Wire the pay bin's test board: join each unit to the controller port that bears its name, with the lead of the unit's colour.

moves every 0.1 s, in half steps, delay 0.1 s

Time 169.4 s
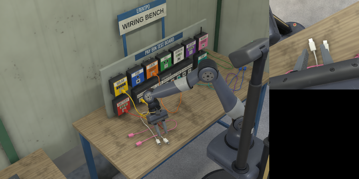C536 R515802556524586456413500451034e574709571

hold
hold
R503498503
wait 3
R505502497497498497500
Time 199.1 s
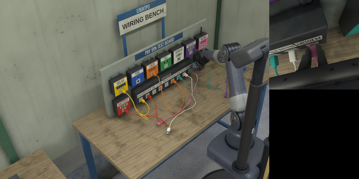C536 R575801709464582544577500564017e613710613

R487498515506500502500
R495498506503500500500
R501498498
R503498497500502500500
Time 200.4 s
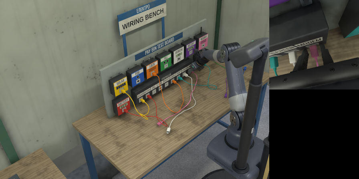C536 R576801709464582544577499564034e613709612

R512456448492492494500
R506452420492484494500
R496456401497476495500
R487466393498470499500
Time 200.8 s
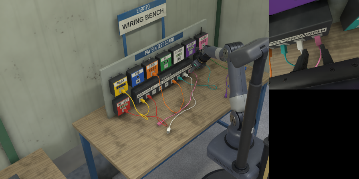C536 R577792699465586537573500568034e615704603

R482470389498468499500
R479470390500468500500
R478470388500468500500
R478472388499466502500
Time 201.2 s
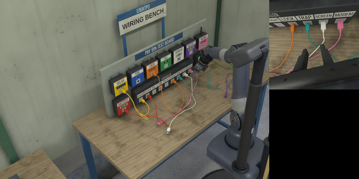C536 R572784672458586528553499585034e619696580

R477476390497466500500
R475476389498466499500
R474478390500466500500
R472480389499466502500
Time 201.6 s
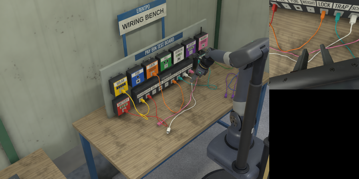C536 R567779648453587516530499595034e623694564

R468482388497464500500
R464484390498462499500
R461488390500462500500
R458492393499462502500
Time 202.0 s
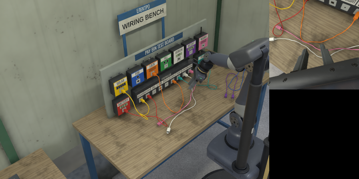C536 R560775627451587504507499600034e628695556

R453498397499460502500
R449504401499460502500
R443514409497462500500
R434524417497460500500
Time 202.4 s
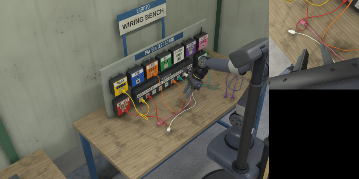C536 R550775605451587490478499598034e633695553

R425534433499462502500
R418546445499464502500
R414560466500468500500
R415568487500472500500
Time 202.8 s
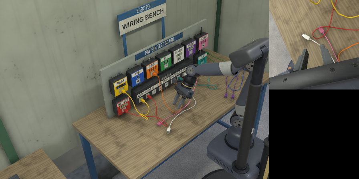C536 R534782590456587477452499588034e624694563

R420570506499478502500
R426568517499484502500
R446552518499490502500
R469532516500494503500
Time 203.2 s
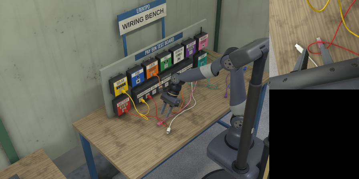C536 R515799590462587468436500577034e598699577

R487516510
R497504503500500500500
R500500500
hold
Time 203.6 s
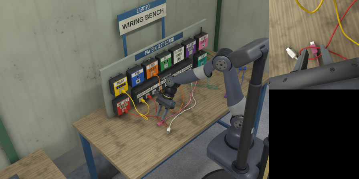C536 R512802592462587468435500576034e595700579

R498500499500500500493
R495500491
R487504481500498500500
R476508470500496500500
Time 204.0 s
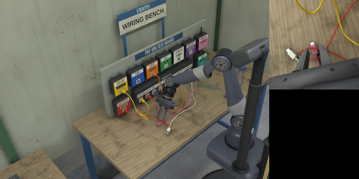C536 R511802590462587468435500576027e593701578

R469508462500494500500
R475506467
R484506479500498503500
R492512491
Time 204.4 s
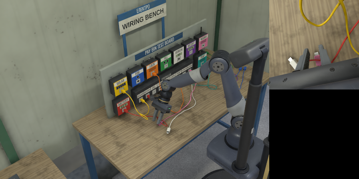C536 R505804583463587467432500574027e589702577

R500518497
R502522501
R503524503
R503522503
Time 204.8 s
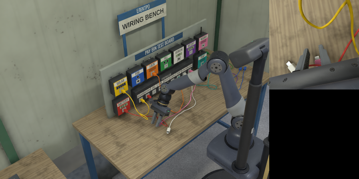C536 R504809583463587467432499573027e586704578

R504518501
R507510504
R511504509
R513500513
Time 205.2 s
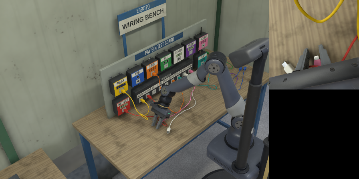C536 R505812583463587467432499574027e585704579

R515500513
R515500513
R515500513
R515500513
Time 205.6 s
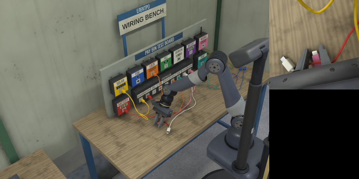C536 R508812586462586467432499574027e587704580

R517502514
R514502514
R514502511
R509504508
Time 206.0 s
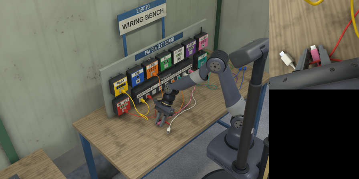C536 R510812588462586466432499574027e588703581

hold
hold
R508504506
R512504510
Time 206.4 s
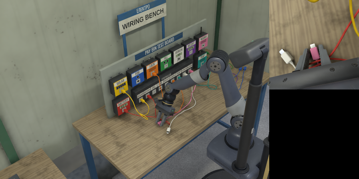C536 R511812589462586466432499574027e588703581

R515504513
R515504513
hold
hold
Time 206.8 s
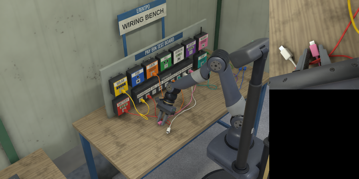C536 R513812591462586466433499574027e589703582

hold
R505504504503498497490
R503504503501498498490
R502502504503500500490
R500502503503500500491
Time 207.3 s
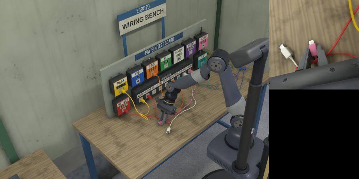C536 R513812591463586466432500573018e589703582

R502502501503500500491
R499502502500500500492
R500502500
R505494494
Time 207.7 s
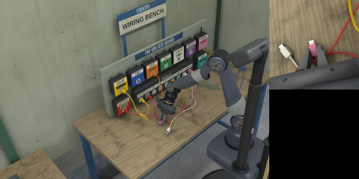C536 R514812591463587466432500573017e589703582

R511484483
R524478468
R536478457
R544476453
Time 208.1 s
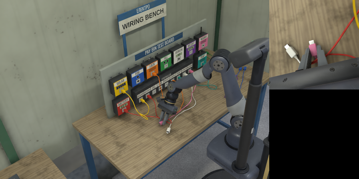C536 R517809586463587466432500573017e595700577

R548474451
R551470451
R551468454
R541474463
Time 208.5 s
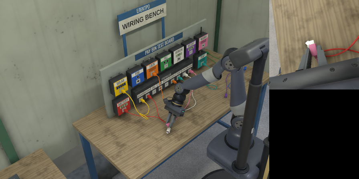C536 R525804576463587467432499574017e605696571

R528484476
R513494490
R503498497
hold
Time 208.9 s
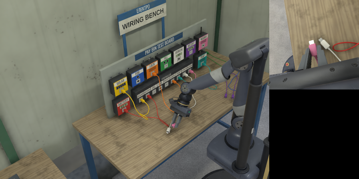C536 R532800571463587466432499573017e614695567

hold
R502498501
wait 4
R509496515500504500500
R518490535500512500500
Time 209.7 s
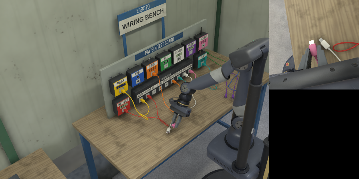C536 R532800571463587466432500574017e614695567

R532482562500520500500
R543478582500526500500
R550476596500530500500
R551474602501532498500
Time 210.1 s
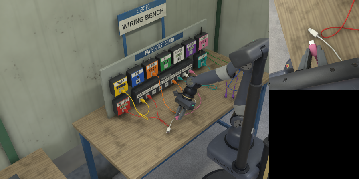C536 R539796585458586472445500584017e620694565

R549474600503530500500
R551474599503530500500
R552474600501532498500
R551474602501532498500
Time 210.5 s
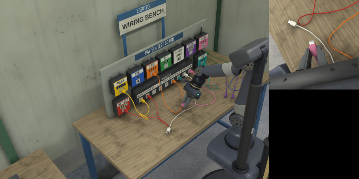C536 R552790609452586485469500595017e625694562

R551474602500532500500
R551474602500532500500
R553474603501532498500
R552474600501532498500
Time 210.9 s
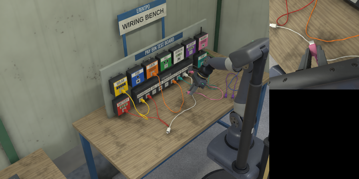C536 R564784631450586496493500600017e623694564

R552474600501530498500
R551474602500532500500
R552474600500532500500
R552474600501530498500
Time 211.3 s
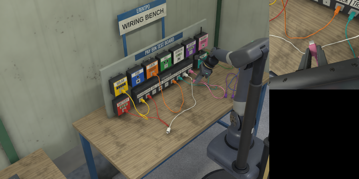C536 R574779650450586507513500599017e622694569

R552474600501530498500
R552474597500532500500
R554472599502532501500
R554472601503532500500
